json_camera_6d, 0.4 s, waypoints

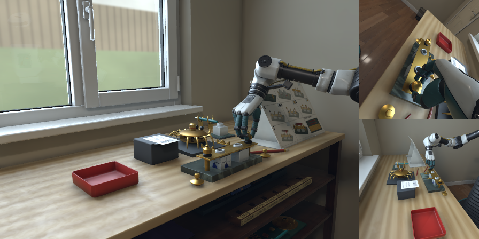R 235 53 965, 2 98 18, -79 13 -60, 25, tips 14 27 123, 24 68 125, 5 67 124, -10 42 56, -22 41 51. Base. Camera 317, -2 -98 -18
{"arm": {"position": [0.235, 0.053, 0.965], "rotation": [0.614, 0.125, -0.779, -0.789, 0.128, -0.602], "gripper": 0.025, "thumb": [0.014, 0.027, 0.123], "index": [0.024, 0.068, 0.125], "middle": [0.005, 0.067, 0.124], "ring": [-0.010, 0.042, 0.056], "little": [-0.022, 0.041, 0.051]}, "base": [0.000, 0.000, 0.000]}

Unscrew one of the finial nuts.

{"arm": {"position": [0.236, 0.053, 0.963], "rotation": [-0.037, 0.175, -0.984, -0.999, 0.008, 0.039], "gripper": 0.028, "thumb": [0.014, 0.025, 0.123], "index": [0.024, 0.069, 0.125], "middle": [0.006, 0.068, 0.125], "ring": [-0.009, 0.039, 0.059], "little": [-0.021, 0.038, 0.054]}, "base": [0.000, 0.000, 0.001]}
